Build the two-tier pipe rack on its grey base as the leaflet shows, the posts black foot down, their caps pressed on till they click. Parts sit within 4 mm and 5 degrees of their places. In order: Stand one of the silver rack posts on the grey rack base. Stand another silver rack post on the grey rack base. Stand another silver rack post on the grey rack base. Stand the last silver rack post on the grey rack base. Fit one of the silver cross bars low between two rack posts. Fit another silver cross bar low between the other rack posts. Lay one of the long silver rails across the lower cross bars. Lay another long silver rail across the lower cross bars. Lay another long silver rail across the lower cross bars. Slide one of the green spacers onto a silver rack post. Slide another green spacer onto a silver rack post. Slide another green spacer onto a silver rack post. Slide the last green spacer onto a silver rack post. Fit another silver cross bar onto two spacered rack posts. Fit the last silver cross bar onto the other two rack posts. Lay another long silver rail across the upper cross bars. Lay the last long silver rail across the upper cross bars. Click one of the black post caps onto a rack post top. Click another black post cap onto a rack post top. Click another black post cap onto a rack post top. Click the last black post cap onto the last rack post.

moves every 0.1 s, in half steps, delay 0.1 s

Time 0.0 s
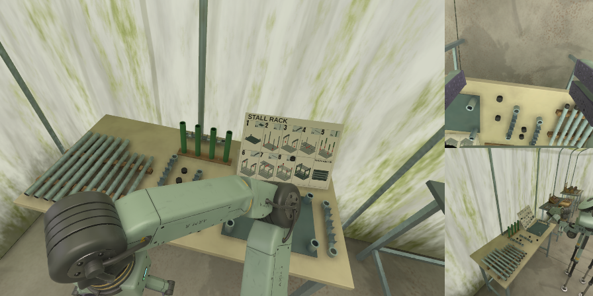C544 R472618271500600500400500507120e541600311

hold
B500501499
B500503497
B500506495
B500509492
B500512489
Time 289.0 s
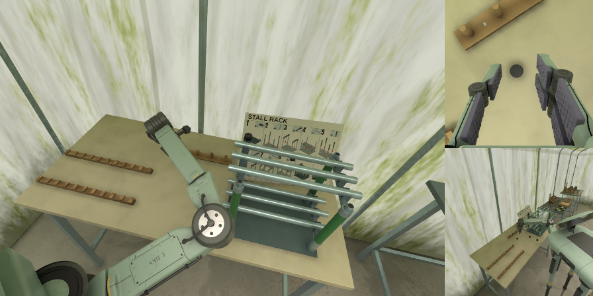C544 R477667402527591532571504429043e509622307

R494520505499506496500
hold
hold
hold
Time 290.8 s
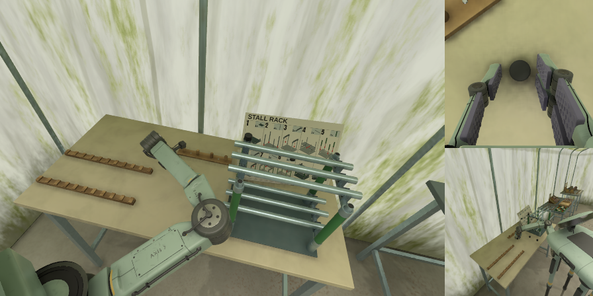C544 R475686403533589530567500426043e509628312

R500500500500500497460
R500500500500498500460
R500500500500498500460
R500500500500500500500
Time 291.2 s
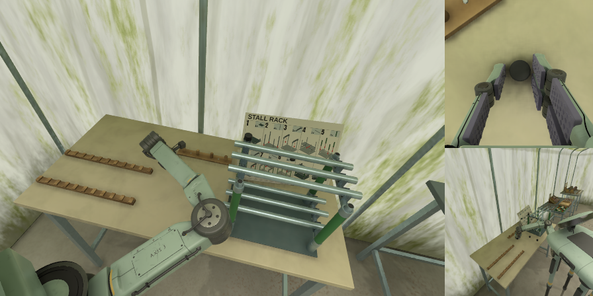C544 R475686403534589531567500426029e509627312

hold
hold
hold
hold
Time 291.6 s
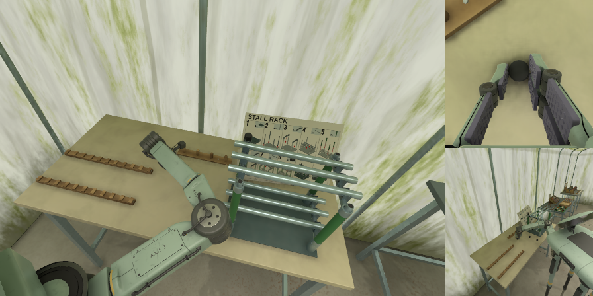C544 R475686403534589531567500426025e509627312

hold
R500484500
R500466500
R502442496
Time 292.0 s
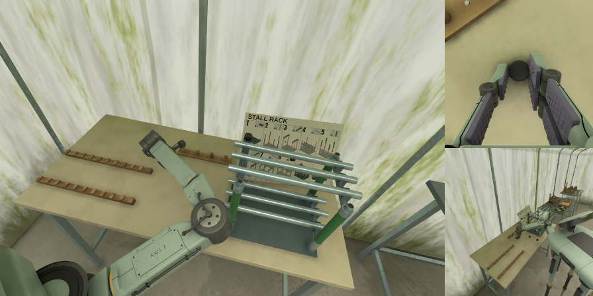C544 R475684403534589531567500426025e508627312

R505424494500498500500
R516410481499494498500
R525406470498490497500
R529404462498488497500
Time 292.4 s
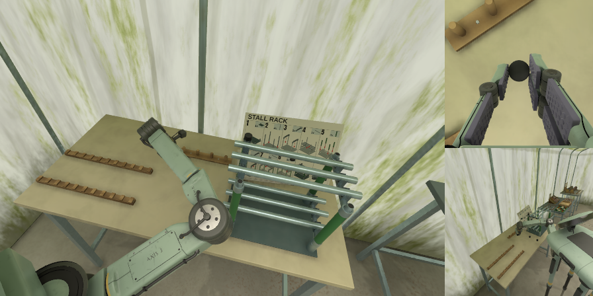C544 R478667400534589532570499428025e508620308

R531406460496486498500
R532406459497486500500e508476450
R533406456499486498500e509480449
R534410455499486498500
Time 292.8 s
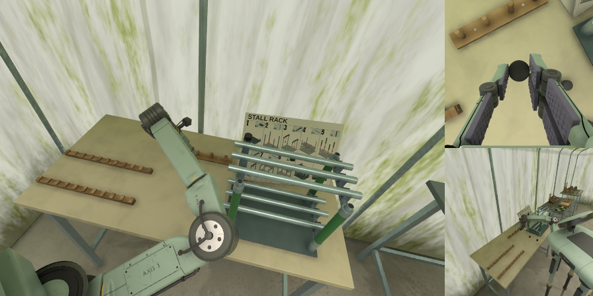C544 R484646391531589534577498436025e510613296

R537408453498484501500
R538410450498484501500
R539414449498484501500
R539418449500482503500
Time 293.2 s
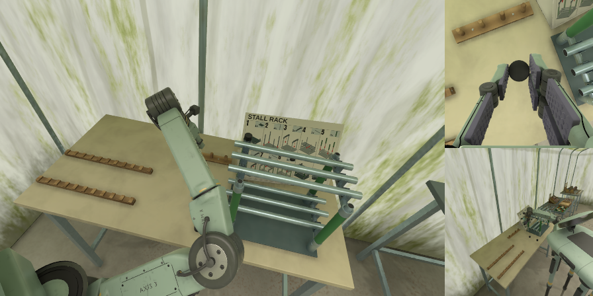C544 R492626381527589537584498445025e511609285

R544420448501482504500
R549422445501480504500
R551426441501480504500e504504468
R556434437501480504500
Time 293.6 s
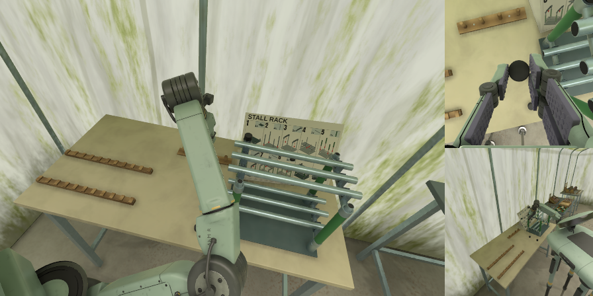C544 R502609369518590541591501458025e512608276

R559444435501478504500
R567458429501478502500
R569480428500480500500e501504440
R569510428500486497500e502512424
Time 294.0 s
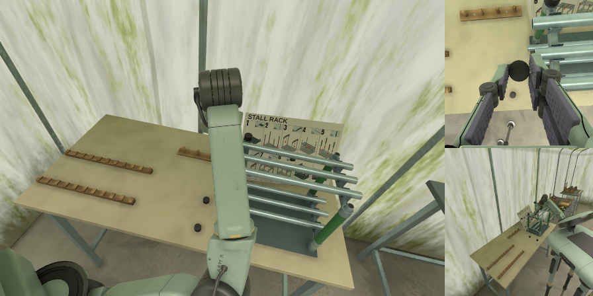C544 R515598354509589544596504474025e513610268

R561530431501490494500e497518415
R543536451501494494500e498520432
R525528470499498496500
R509516486
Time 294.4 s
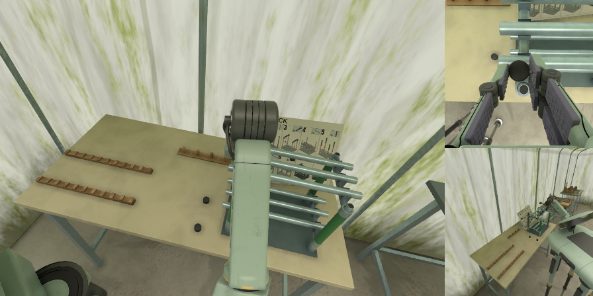C544 R526604342509589545598501480025e513613252

R504506495
hold
hold
R499506491
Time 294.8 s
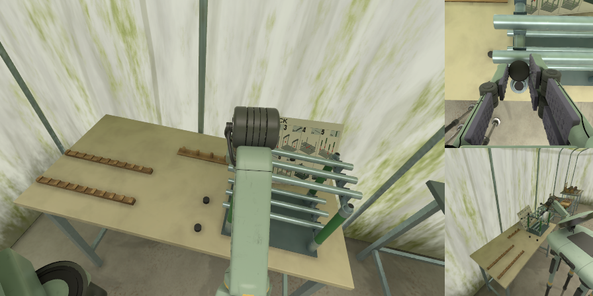C544 R527605341509589545598500480025e513614250

R496510481
R496514474
R494516475e492506466
R497518485499500498500e488498467
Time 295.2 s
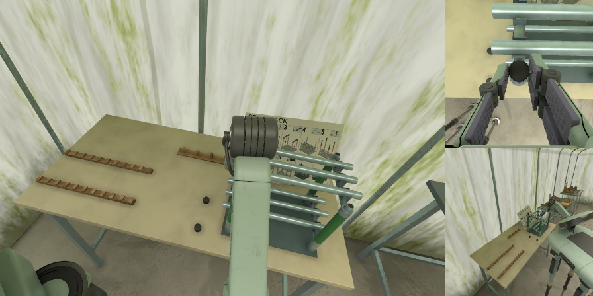C544 R526607336510589545598500480025e513616246

R498518494e491496477
R500518500e496502488
R501520502
R501518502
